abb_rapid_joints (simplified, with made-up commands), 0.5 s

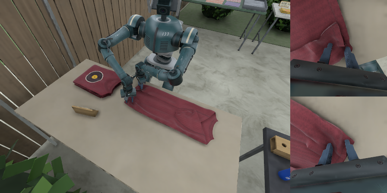R joints 86 15 -114 84 -91 65 -148, 463 -40 817, 0 1 -100, 62 -79 -1, 34. L joints 75 5 -108 108 70 -77 69, 280 -44 817, 0 0 -100, -61 -79 0, 34. Torso joints 407. Base. Camera 991 367 1661, -57 -29 -77, -48 88 2
T_ROB_R: MoveAbsJ [86.0,14.5,-113.9,83.6,-90.8,64.6,-148.2], v10, fine, tool0;
T_ROB_R: g_MoveTo 34.5;
T_ROB_L: MoveAbsJ [75.4,5.5,-107.6,108.0,70.1,-77.1,69.4], v10, fine, tool0;
T_ROB_L: g_MoveTo 34.5;
Set_torso [407.0];
Set_base [0.0,0.0,0.0];

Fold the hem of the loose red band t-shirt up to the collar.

T_ROB_R: MoveAbsJ [85.6,13.8,-114.0,83.2,-90.8,64.8,-147.7], v20, fine, tool0;
T_ROB_R: g_MoveTo 23.8;
T_ROB_L: MoveAbsJ [75.3,6.1,-107.7,107.7,70.3,-76.9,68.5], v10, fine, tool0;
T_ROB_L: g_MoveTo 23.8;
Set_base [0.0,0.1,0.0];
